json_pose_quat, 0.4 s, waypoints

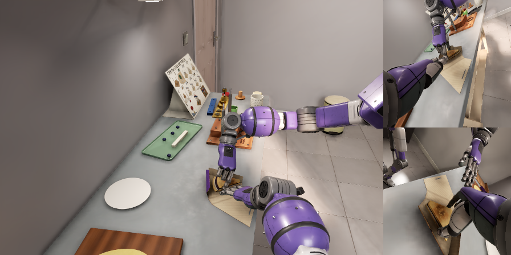R 508 -293 27, 23 2 -97, -9 100 0, 38, tips 16 11 124, 15 83 126, 6 45 65, -10 42 57. L 436 -95 57, 3 -4 -100, -54 84 -5, 29, tips 56 -104 74, 27 -143 96, 5 -153 102, -18 -145 97. Base. Camera 520 534 703, 11 -87 -48, -99 -10 -3
{"right": {"position": [0.508, -0.293, 0.027], "rotation": [0.119, -0.043, 0.992, 0.007], "gripper": 0.038, "thumb": [0.016, 0.011, 0.124], "index": [0.015, 0.083, 0.126], "middle": [0.006, 0.045, 0.065], "ring": [-0.010, 0.042, 0.057]}, "left": {"position": [0.436, -0.095, 0.057], "rotation": [0.007, -0.283, 0.959, -0.025], "gripper": 0.029, "thumb": [0.056, -0.104, 0.074], "index": [0.027, -0.143, 0.096], "middle": [0.005, -0.153, 0.102], "ring": [-0.018, -0.145, 0.097]}, "base": [0.000, 0.000, 0.000]}

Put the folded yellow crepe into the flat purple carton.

{"right": {"position": [0.508, -0.293, 0.021], "rotation": [0.119, -0.042, 0.992, 0.006], "gripper": 0.023, "thumb": [0.015, 0.014, 0.124], "index": [0.015, 0.079, 0.125], "ring": [-0.010, 0.041, 0.058]}, "left": {"position": [0.435, -0.095, 0.057]}}
